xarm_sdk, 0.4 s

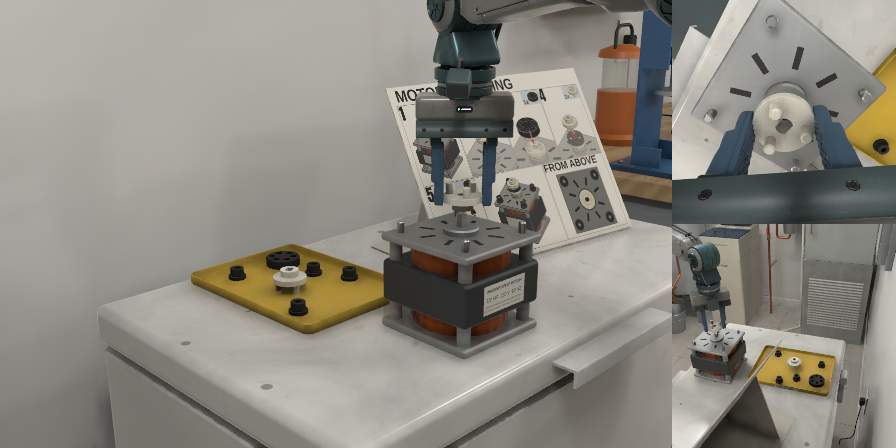R 466 151 174, 0 -1 -100, 81 59 -1, 46. Camera -86 934 423, 67 -68 -29, -72 -69 -2
arm.set_servo_cartesian([466.3, 150.8, 173.6, -179.6, 0.1, 126.2])
arm.set_gripper_position(352)

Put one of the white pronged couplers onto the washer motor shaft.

arm.set_servo_cartesian([469.3, 149.1, 165.6, -179.6, 0.1, 129.4])
arm.set_gripper_position(281)
